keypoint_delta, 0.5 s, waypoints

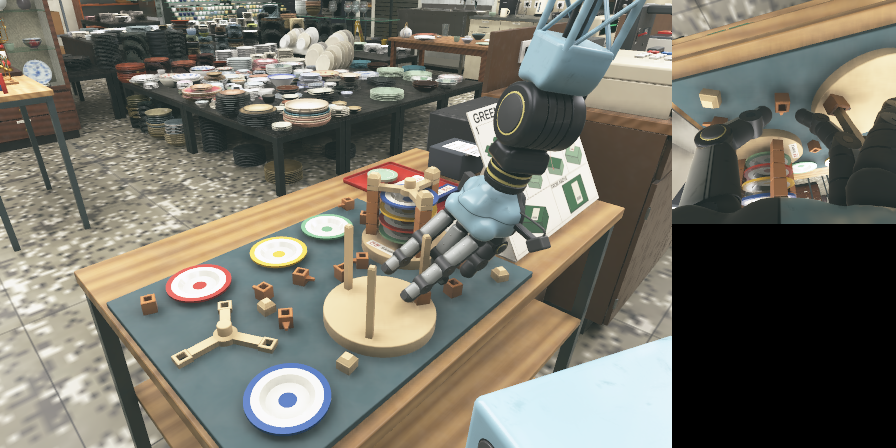R 197 418 624, -21 96 18, -87 -10 -48, 31, tips 0 -29 175, 30 124 157, 0 26 178, -30 120 162. Camera 480, 0 47 88, 100 0 0

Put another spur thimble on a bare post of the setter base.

R500521500477497487524503513t500508499i500499500m500488498r500505495
